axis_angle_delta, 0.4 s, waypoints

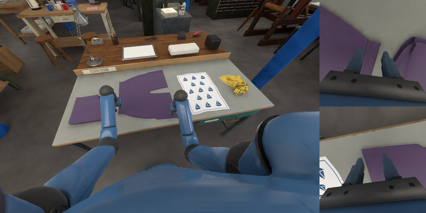R 493 -212 894, 10 0 -100, 0 100 0, 45. L 615 209 895, 10 0 -99, 0 100 0, 45. Base. Head -11 55. Camera 104 -16 1586, 56 -11 -82, -20 -98 0

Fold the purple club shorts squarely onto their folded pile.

right position: -0.1 0.1 0.1; rotation: -0.60 -0.80 0.00 0.2
left position: -0.1 0.1 0.1; rotation: -0.85 -0.53 -0.02 0.2
base: 0.9 -0.5 -0.1
